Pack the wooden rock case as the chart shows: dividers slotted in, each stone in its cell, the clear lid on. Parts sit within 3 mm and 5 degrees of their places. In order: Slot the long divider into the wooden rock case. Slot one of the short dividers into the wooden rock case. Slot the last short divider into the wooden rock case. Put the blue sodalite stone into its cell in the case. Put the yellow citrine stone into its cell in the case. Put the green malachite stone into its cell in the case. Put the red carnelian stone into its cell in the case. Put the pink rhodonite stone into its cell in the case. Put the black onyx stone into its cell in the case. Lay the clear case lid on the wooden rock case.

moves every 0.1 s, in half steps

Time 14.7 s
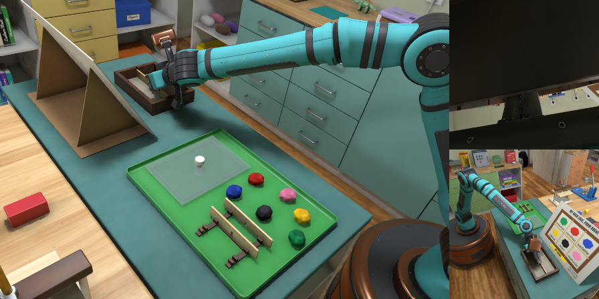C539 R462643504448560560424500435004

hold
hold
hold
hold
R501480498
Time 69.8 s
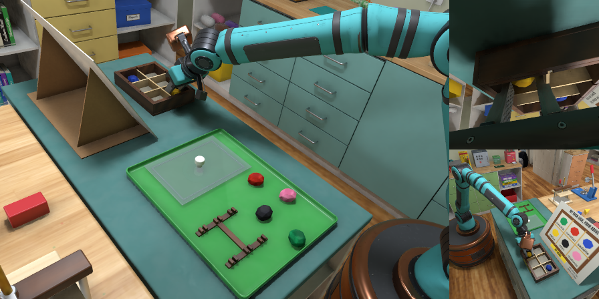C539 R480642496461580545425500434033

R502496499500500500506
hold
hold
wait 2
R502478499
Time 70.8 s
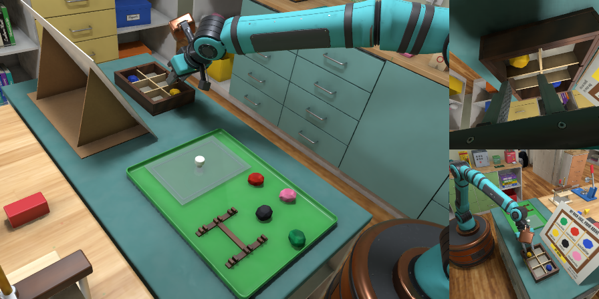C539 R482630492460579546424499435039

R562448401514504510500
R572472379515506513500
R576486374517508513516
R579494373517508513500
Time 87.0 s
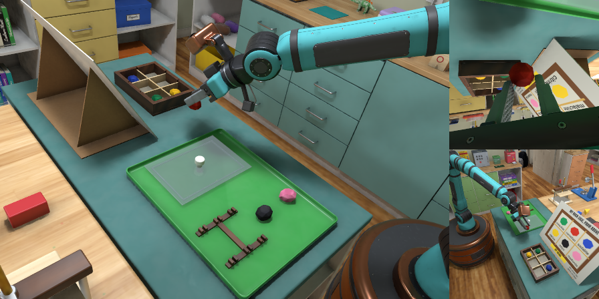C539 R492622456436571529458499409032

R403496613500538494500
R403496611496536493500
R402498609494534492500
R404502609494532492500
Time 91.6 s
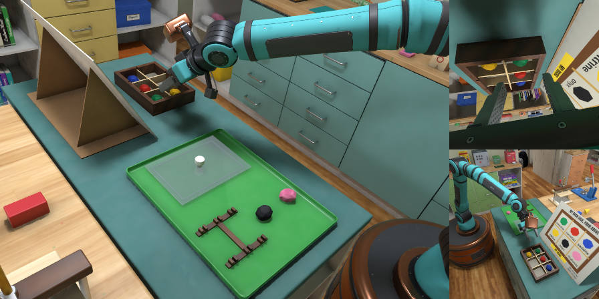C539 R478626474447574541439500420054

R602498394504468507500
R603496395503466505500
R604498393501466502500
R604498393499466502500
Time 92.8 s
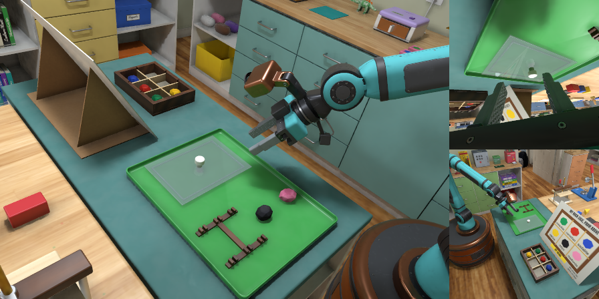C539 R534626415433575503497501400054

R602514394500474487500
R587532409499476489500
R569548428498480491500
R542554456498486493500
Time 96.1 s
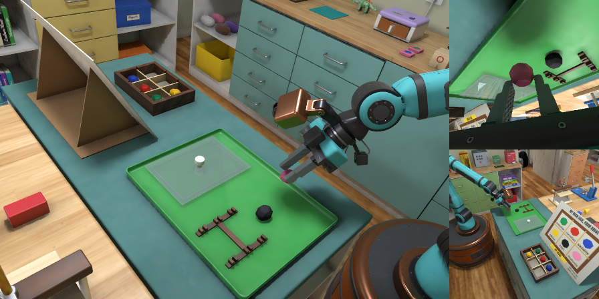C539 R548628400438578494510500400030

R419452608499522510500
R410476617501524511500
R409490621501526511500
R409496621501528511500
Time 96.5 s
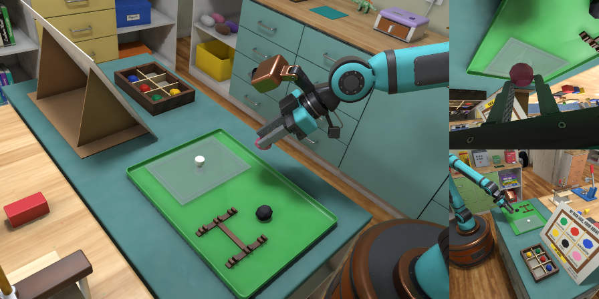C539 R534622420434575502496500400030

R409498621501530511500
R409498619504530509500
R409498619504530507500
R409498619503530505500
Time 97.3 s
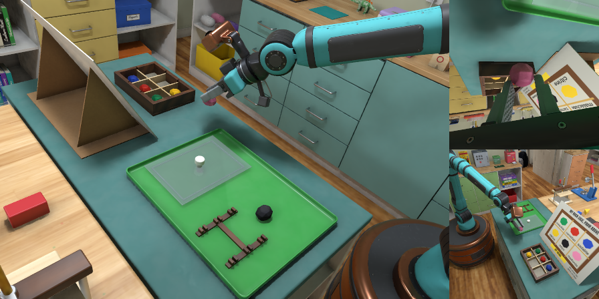C539 R502622462435571527461499408030

R410496617501530498500
R410496616499530496500
R410498616497530495500
R410498616498528493500
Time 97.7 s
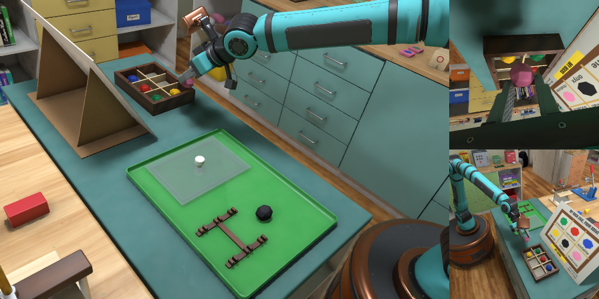C539 R488622481442573536447499415030

R412498616496526493500
R411496614496526493500
R411500614495524494500
R414508610495522494500
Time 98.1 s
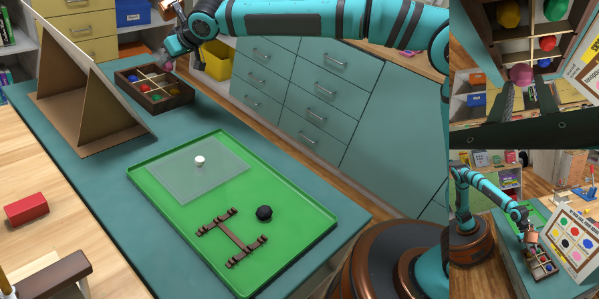C539 R470623504453577543433500426030

R425524601497518495500
R437538582497516497500
R460544553
R480540525498506499500
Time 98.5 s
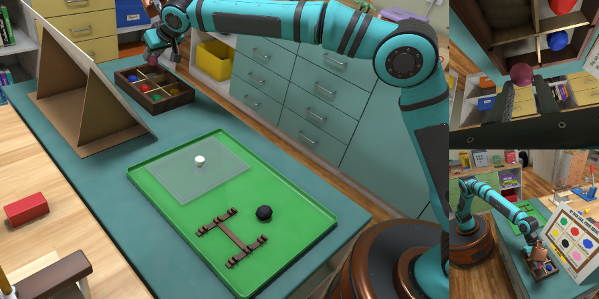C539 R459628519459580545426500433030

R496522505
hold
R502500499
hold
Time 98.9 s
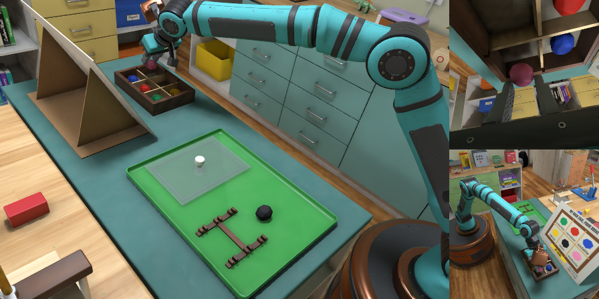C539 R458632521460580545425500434030

hold
R502510499
R502522499
R502536499
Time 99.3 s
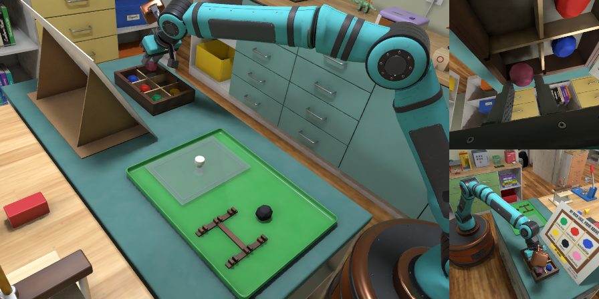C539 R458634521460580545425500434030

R502538499
R503534497
R502524499
R501510498
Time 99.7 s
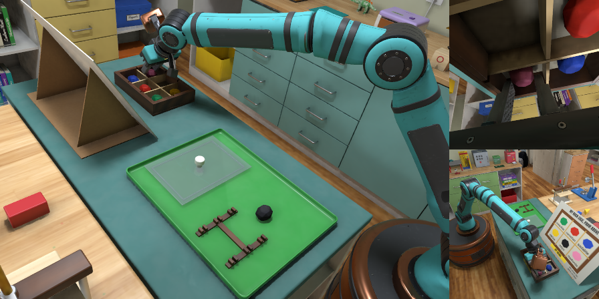C539 R458641521460580545425500434030

hold
hold
R502496499502500501510
R502496499502500501506
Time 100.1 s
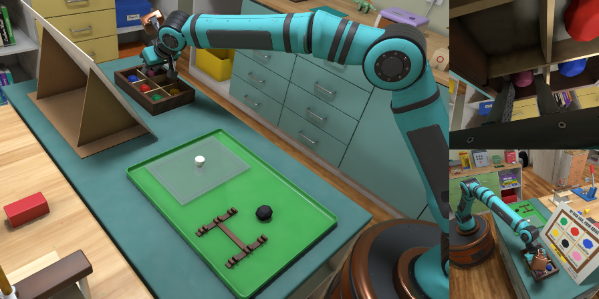C539 R458642521460580545425500434033

hold
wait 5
R503496497
hold
R503494497
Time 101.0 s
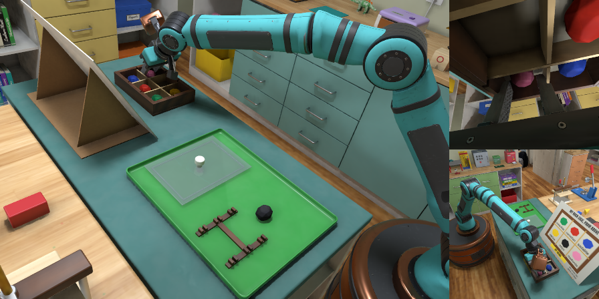C539 R458642521460580545425500434036

hold
hold
R502478499
R505458497
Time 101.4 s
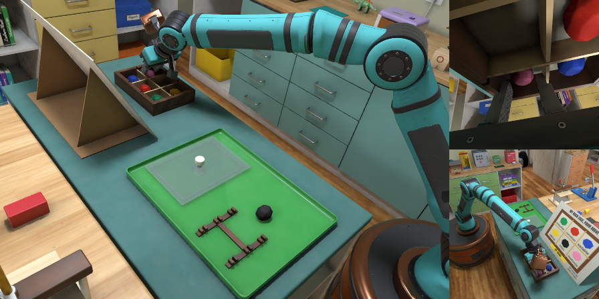C539 R458641521460580545425500434036

R511428484501494502500
R523414465503488503500
R543422429505480506500
R561446397506472508500
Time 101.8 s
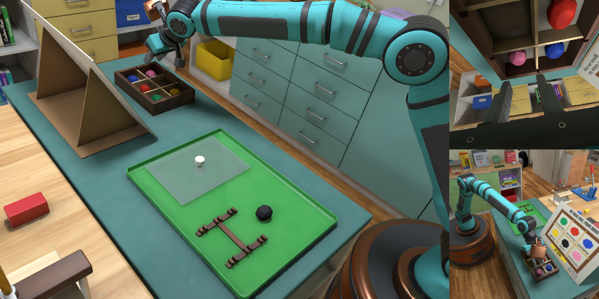C539 R461629516456578544429500429036

R574472376507466510500
R578486368507462510518
R578494367507458510500
R580498367505456512500
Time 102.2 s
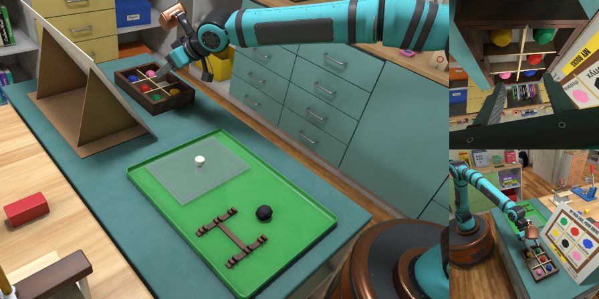C539 R475626490441572535449500414054

R580498369505454512500
R577498372503454511500
R571498377502454509500
R569498383500456506500
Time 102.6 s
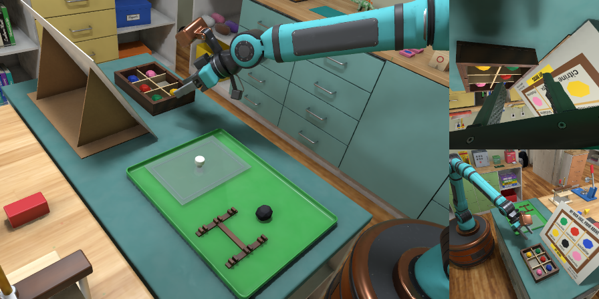C539 R486626470430568521471500404054

R570498381499454504500
R574496374499450504500
R577496364499446502500
R581496359499444498500
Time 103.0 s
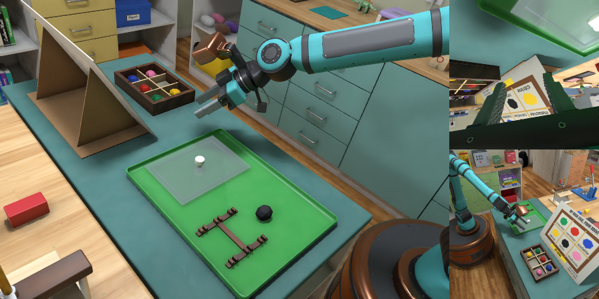C539 R500626446425566498504501400054

R581496357500444494500
R583496358500444492500
R583496358501444490500
R584496356501446488500
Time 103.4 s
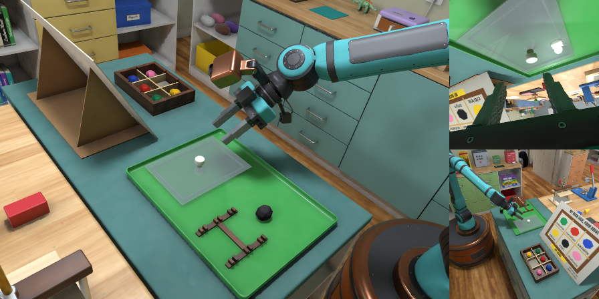C539 R514626421433570475536501407054

R583498358504448487500
R583498358506452487500
R582502359506454487500
R581512363506458487500
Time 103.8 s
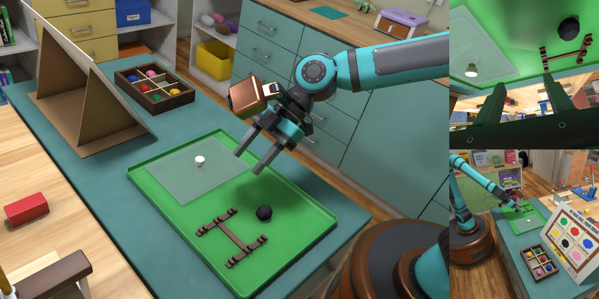C539 R526626399445575463558501418054

R570530381505464489500
R558550402505470491500
R536554440504480493500
R520550468502486494500
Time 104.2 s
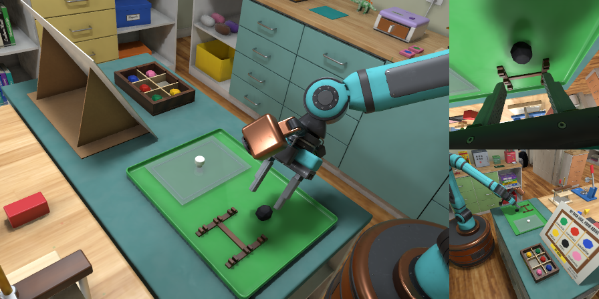C539 R537634380458579456572501431054

R505530489
R501514496
R500500500500500500500
R502498501
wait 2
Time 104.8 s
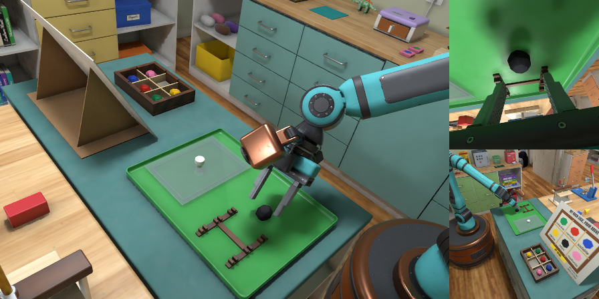C539 R537638380459580456574500433054

R500504500500504500500
R502510501500508500500
R502518501
R502522501
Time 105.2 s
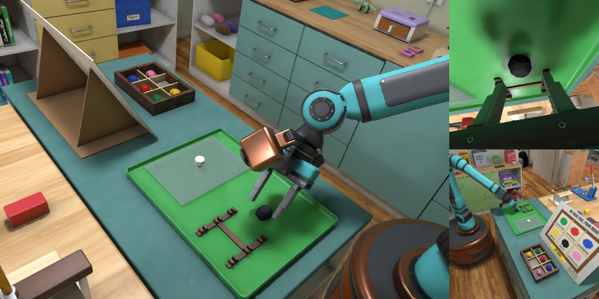C539 R537640380458580457571500430054

R502520501
R500516500
R502508501
hold
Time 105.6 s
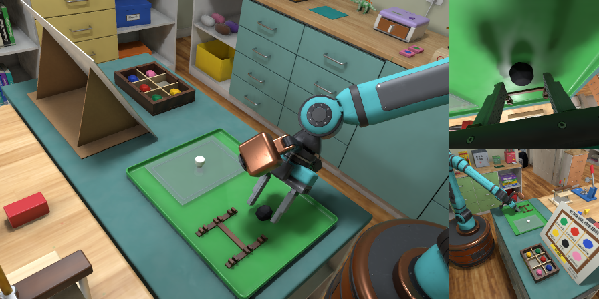C539 R537643380458580457571500430054

hold
R502496501500500500460
R500498500500500500460
R500498500500500500460
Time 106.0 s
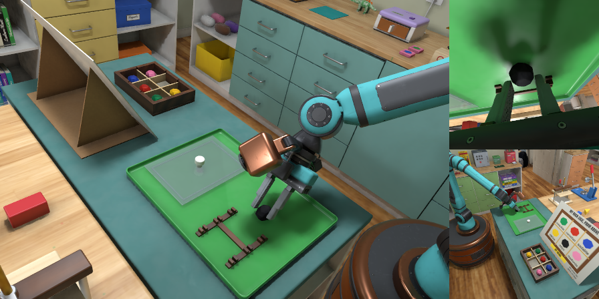C539 R537643380458580457571500430031

R501498498500500500468
R502494499
R502480499
R501458502499502502500
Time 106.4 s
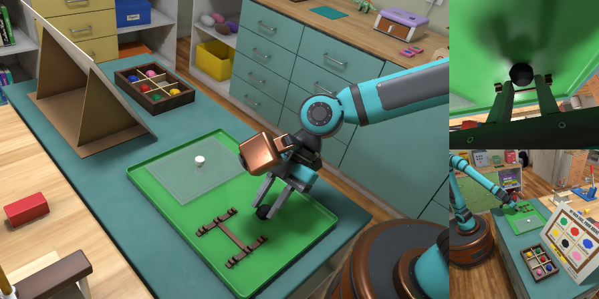C539 R537641380458580457571500430031

R494426515499510504500
R484402533496520507500
R464404567493530508500
R447422597491536510500
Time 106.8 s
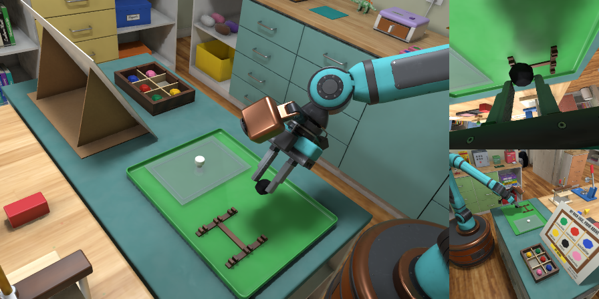C539 R533626387450577461562500422031

R431456624490542512500
R426478635492546514500
R424492640494550515500
R424496640498552514500
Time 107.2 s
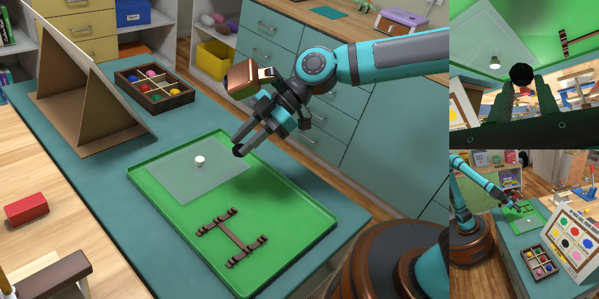C539 R520622411435571472539499408031

R424498640499554512500
R424498640499556510500
R425498643500558508500
R424498640503558505500
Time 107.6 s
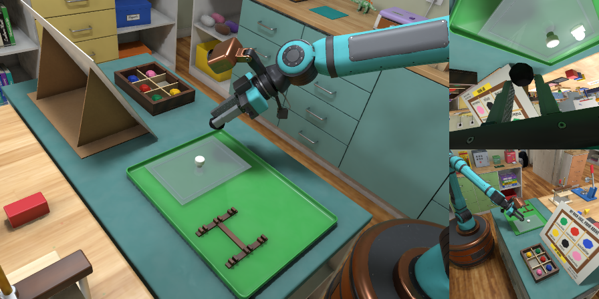C539 R509622433427567491511499401031

R429498631504556501500
R433498622502552499500
R438496613501548496500
R439496611499546496500
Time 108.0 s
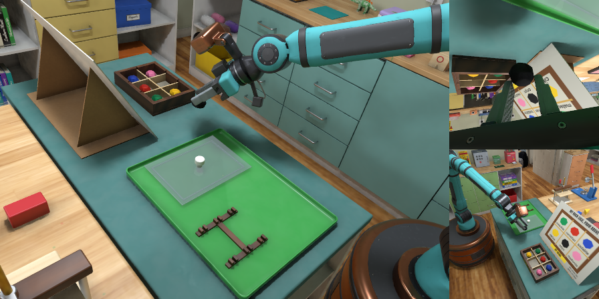C539 R497622455428568515479499402031

R437496617500546494500
R432498626498548491500
R429498631497548489500
R426498633495548488500
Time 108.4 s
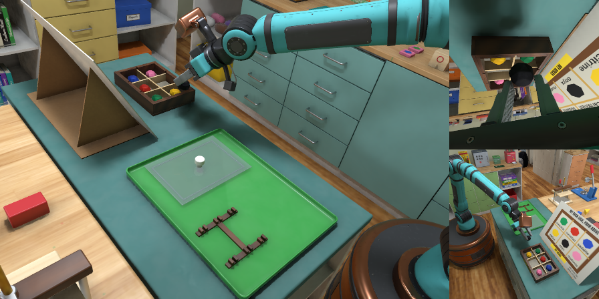C539 R484622480441573534450499414031

R428500633495546488500
R431506630495542488500
R437524617495536490500
R447538597496530493500
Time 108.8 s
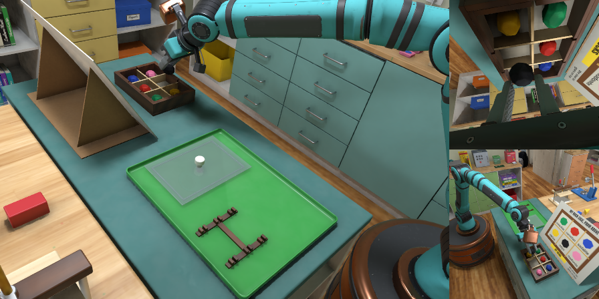C539 R472625502455579543430499428031

R465546563497520495500
R483542530499512498500
R496526507
hold
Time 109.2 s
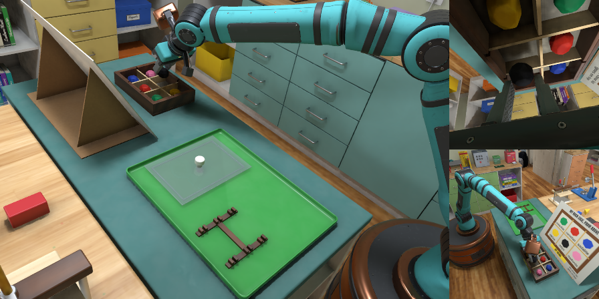C539 R469632508460580545425500434031

hold
hold
R501510498
R501522498
R502536499
